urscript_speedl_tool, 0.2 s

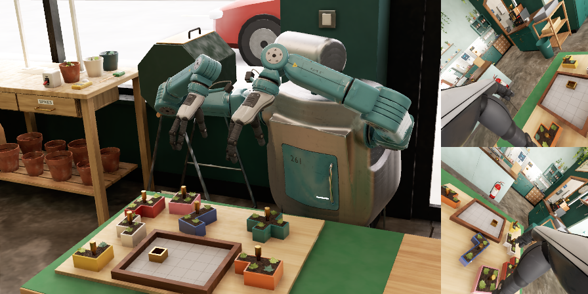R -122 612 1655, 0 100 0, -66 0 -75, 96, tips 15 -12 123, 21 106 124, 4 106 125. L 34 517 1317, 0 100 0, 66 0 75, 96, tips 15 12 123, 21 -106 124, 4 -106 125. Base. Camera 861, -2 36 93, 100 6 0

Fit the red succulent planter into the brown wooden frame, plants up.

speedl(in_tool([0.000, 0.000, 0.000, 0.00, 0.00, 0.00]), a=5) # right
rq_move(0) # right
set_thumb([0.000, 0.000, 0.000]) # right
set_index([0.000, 0.000, 0.000]) # right
set_middle([0.000, 0.000, 0.000]) # right
speedl(in_tool([0.000, 0.000, 0.000, 0.00, 0.00, 0.00]), a=5) # left
rq_move(0) # left
set_thumb([0.000, 0.000, 0.000]) # left
set_index([0.000, 0.000, 0.000]) # left
set_middle([0.000, 0.000, 0.000]) # left
set_base([-0.030, -0.129, 0.31])
